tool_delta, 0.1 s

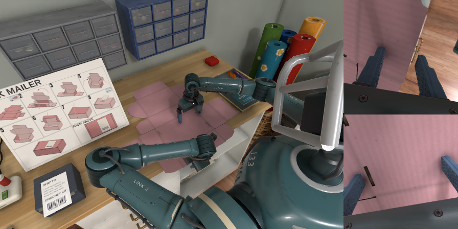R 67 691 628, 0 100 0, -84 0 -54, 110. L 49 697 384, -18 94 29, 51 34 -79, 44. Base. Camera 706, -3 73 68, 100 4 0

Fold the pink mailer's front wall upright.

R500500516499501500500 L499493505500500500500 B500500500
